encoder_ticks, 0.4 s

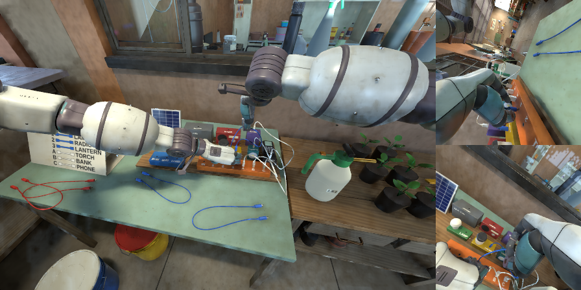R joints 122 37 -87 115 57 -85 79, 725 -24 251, 0 0 -100, 100 0 0, 0, tips 24 48 134, 28 64 136, 9 55 80. L joints 128 45 -126 112 56 4 -17, 707 16 84, 58 -33 -74, 22 94 -24, 11, tips 21 -36 154, 23 -80 155, 9 -54 93. Torso joints 408. Base. Camera 230 11 587, 74 10 -66, 14 -99 0
3437,2466,1055,3354,2699,1076,2942,0,24,48,134,28,64,136,9,55,80,3500,2565,617,3321,2681,2091,1857,11,21,-36,154,23,-80,155,9,-54,93,408,0,0,2048

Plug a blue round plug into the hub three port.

3472,2463,1074,3328,2743,1067,2911,0,25,53,131,29,61,134,9,55,80,3334,2656,894,3440,2526,1817,1955,12,21,-36,154,23,-81,155,9,-54,92,407,0,0,2048
